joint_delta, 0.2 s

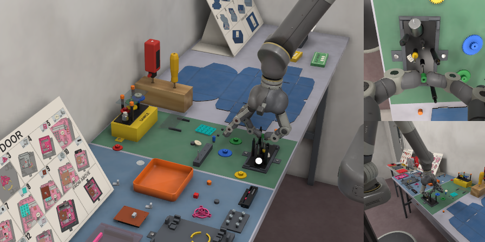R joints 41 20 28 134 -25 30 -8, 438 -93 68, 6 2 -100, 100 3 6, 5, tips 0 -16 157, 30 102 173, 0 12 160, -30 100 173. Torso joints 732. Base. Camera -36 1360 1002, 39 -77 -50, -89 -46 1

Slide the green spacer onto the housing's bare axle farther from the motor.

R495506493501496492507495t500503499i500500500m500496498r500500500 B500500500
